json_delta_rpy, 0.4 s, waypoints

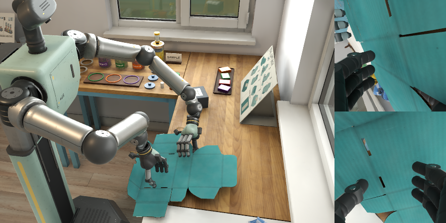R 503 -82 853, 29 1 -96, 20 98 7, 66, tips 0 -43 145, 23 41 147, 0 40 147, -23 40 147. L 615 75 842, -2 -85 -53, 50 45 -74, 46, tips 0 33 145, 23 -31 147, 0 -31 146, -23 -31 146. Base. Camera 742 -1016 1913, -16 79 -60, 98 17 -3

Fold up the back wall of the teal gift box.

{"right": {"position": {"x": 15.8, "y": 30.1, "z": -24.5}, "rotation": {"roll": -0.5, "pitch": -0.1, "yaw": -0.2}, "thumb": {"thumb_x": 0.0, "thumb_y": 0.4, "thumb_z": 0.0}, "index": {"index_x": 0.0, "index_y": 0.1, "index_z": -0.2}, "middle": {"middle_x": 0.0, "middle_y": 0.3, "middle_z": 0.0}, "ring": {"ring_x": 0.0, "ring_y": 0.9, "ring_z": -0.1}}, "left": {"position": {"x": -0.9, "y": -0.9, "z": 1.3}, "rotation": {"roll": 0.1, "pitch": -0.1, "yaw": 0.0}, "thumb": {"thumb_x": 0.0, "thumb_y": -0.6, "thumb_z": 0.5}, "index": {"index_x": 0.0, "index_y": 0.2, "index_z": 0.2}, "middle": {"middle_x": 0.0, "middle_y": -0.3, "middle_z": 0.1}, "ring": {"ring_x": 0.0, "ring_y": -0.3, "ring_z": 0.1}}, "base": {"forward": -0.2, "left": -0.1, "turn_left": 0.0}}
